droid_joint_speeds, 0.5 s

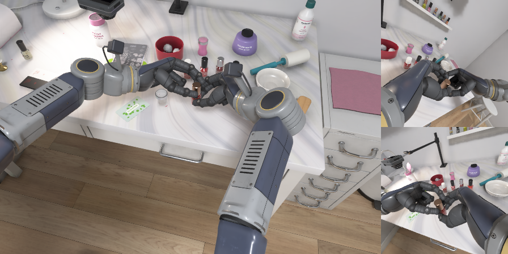R joints 55 51 -51 61 89 -66 -2, 604 -285 105, 0 76 -65, 100 0 -1, 16, tips 15 31 123, 23 63 125, 6 62 125, -10 42 56, -22 42 51. L joints -53 64 77 41 16 -46 -14, 605 -277 134, -13 -93 -34, -99 14 0, 21, tips 15 -28 125, 23 -66 125, 6 -62 122, -10 -40 59, -22 -40 53. Torso joints 508. Camera 168 -367 585, 58 13 -81, 24 -97 1

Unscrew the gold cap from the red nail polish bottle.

[0.00, 0.00, 0.00, 0.00, 0.00, 0.00, 0.00, 0.98, 0.000, 0.000, 0.000, 0.000, 0.000, 0.000, 0.000, 0.000, 0.000, 0.000, 0.000, 0.000, 0.000, 0.000, 0.000, 0.00, 0.00, 0.00, 0.01, 0.00, -0.01, 0.00, 0.73, 0.000, 0.000, 0.000, 0.000, 0.000, 0.000, -0.001, -0.009, 0.004, 0.000, 0.000, 0.000, 0.000, 0.000, 0.000, 0.000]
